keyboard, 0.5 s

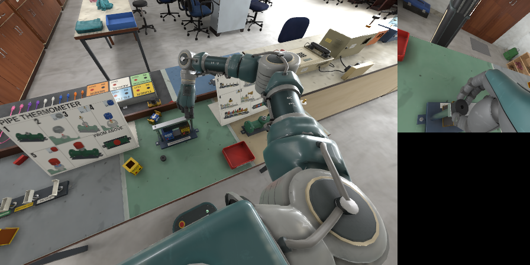R -39 488 419, -1 100 0, -13 0 -99, 20, tips 17 29 124, 23 64 125, 5 64 124, -10 40 61, -21 40 55. Base. Head -24 57. Camera 656, 0 84 54, 100 0 0

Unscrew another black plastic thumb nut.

> a1 s1 q57 x15 thumb -1 0 1 ring 0 1 -4 little 0 1 -2
